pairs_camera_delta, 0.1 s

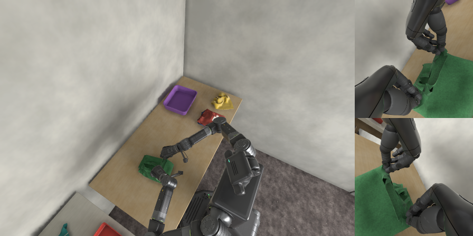R -88 292 1347, -25 50 83, -95 6 -32, 0, tips 15 39 125, 21 50 126, 4 53 126, -12 47 121, -27 49 109. L -135 388 1276, -24 51 83, 51 79 -34, 0, tips 14 -44 124, 22 -48 125, 4 -52 125, -13 -48 121, -28 -49 109. Base. Camera 1383, 0 -60 -80

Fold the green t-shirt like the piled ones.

R: position x=-21 y=-4 z=+10 rotation rx=+0.4 ry=-1.2 rz=+0.9 thumb thumb_x=+4 thumb_y=+36 thumb_z=-18 index index_x=-3 index_y=-20 index_z=-9 middle middle_x=+1 middle_y=-10 middle_z=-5 ring ring_x=+0 ring_y=+0 ring_z=+0 little little_x=+0 little_y=+0 little_z=+0 | L: position x=-21 y=-2 z=+9 rotation rx=+0.7 ry=-1.2 rz=+0.9 thumb thumb_x=+5 thumb_y=-30 thumb_z=-16 index index_x=-3 index_y=+17 index_z=-9 middle middle_x=+1 middle_y=+9 middle_z=-4 ring ring_x=+0 ring_y=+0 ring_z=+0 little little_x=+0 little_y=+0 little_z=+0 | base forward=+0 left=+0 turn_left=+0.0
